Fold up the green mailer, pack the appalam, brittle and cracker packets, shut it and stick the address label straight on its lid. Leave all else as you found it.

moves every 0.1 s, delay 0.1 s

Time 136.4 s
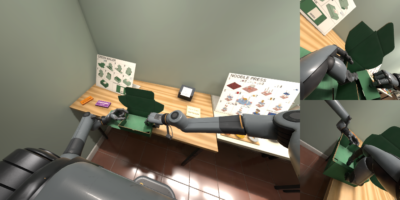C546 R505646332483597517412477541010t515528621i525564623m506545564r486542556e601561280 L459646349597496476476498403016t521476623i526430625m506456573r487459566e418617255 E518547

hold
Rt501506499
hold
hold
R496503501498500497500t502500502i500504502m500499511r500498510
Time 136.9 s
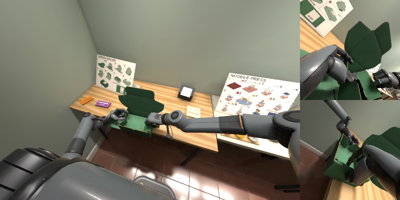C546 R505646332483597517412477541010t516528622i525564623m506545564r486542556e601561280 L460646350597497476476502403016t521476623i526429625m506456573r487459566e419618256 E518547

R494507502496500493500t502499502
R494510501495500490500t502503500i500499500m500500507r500499507
R496511501495500489500t501510498i499492498m500500498r500500499
R499510500496500491500t502517496i499487496r500500497
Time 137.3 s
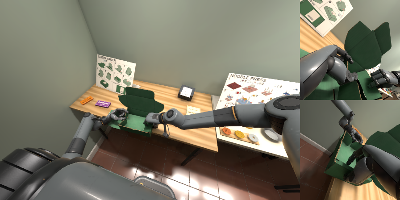C546 R504649333493599512410489542014t516524623i525566624m506544573r487540566e594553286 L460646350597497476476502403017t521476623i526429625m506456573r487459566e419618256 E518547

R501509500497500494500t503521494i499486495m500500497r500500497
R501507500t504525492i499485494m500500497r500500497
R501507500499500498500t504526491i499487495m500500497r500500497
R501507500t504527490m500500497r500500497
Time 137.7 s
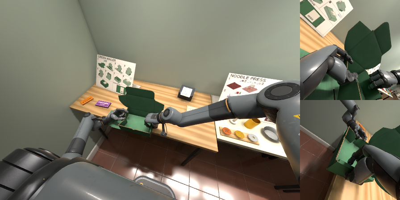C546 R505650332502600509410497543002t516530622i524552620m506546568r487540561e585544290 L460646350597497476476502403017t521476623i526429625m506456573r487459566e419618257 E518547

R501507500t504529489i499490496m500500498r500501497
R500507500499500500500i499489495m500500498
R501506500r500501498
Ri499487494m500499498r500501498
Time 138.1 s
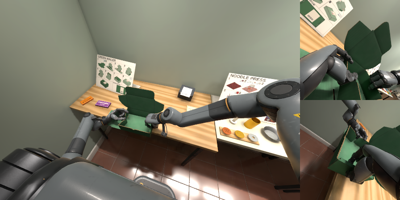C546 R505650332502600509410498543000t515534621i524553621m506546565r487541558e585544291 L459646350597497476476502403017t521475623i526428625m506456573r487459566e419618257 E518547

Rr500501499
hold
hold
hold
hold
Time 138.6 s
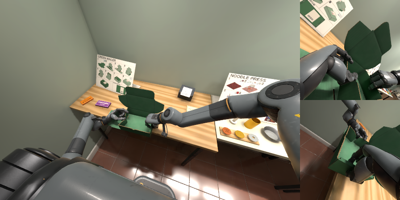C546 R506650332502600509410498543000t515535621i524554621m506545563r486542557e586544290 L460646350597497476476502403017t521475623i526428625m506456573r487459566e419618257 E518547

hold
R499507500499499498500t503517494i499491496
R499507500498499496500t503513496i500495498
R499507501497500495500t502510498i500498500
R499508501497500495500t502507498i500499500
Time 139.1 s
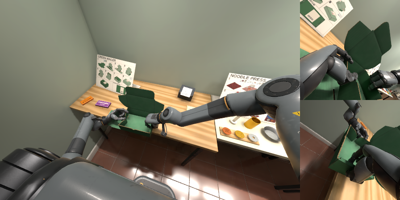C546 R506650332506600507410502543000t515535621i524555622m506545563r486542557e581541292 L460646350597497476476502403017t521475623i526428625m506456573r487459566e419618257 E518547

R500509501498500496500t502506499i500501501
R500511501498500496500t501505499
R500512501498500496500t501504499i500501500
R500513500497500496500i500501500
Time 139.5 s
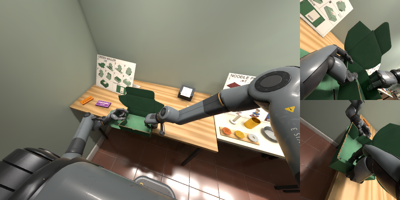C546 R506651332511599506410507543000t515534622i524556623m506546561r486542557e577538293 L460646350597497476476502403016t521475623i526428625m506456573r487459566e419618257 E518547

R500515500497500497500t502503500
R501516500497499497500
Rt502504499
R502513499498500499500t502507499i500498500
